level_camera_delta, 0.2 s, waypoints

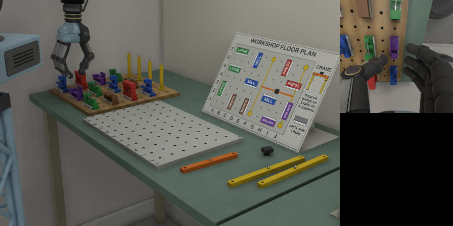R -350 430 1608, -5 100 -3, -81 -6 -59, 36, tips 0 -31 176, 30 28 178, 0 28 178, -30 28 178. Camera 539, 0 35 94, 100 0 0

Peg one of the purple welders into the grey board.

R502508502500500500499t500500500i500500499m500500499r500500499
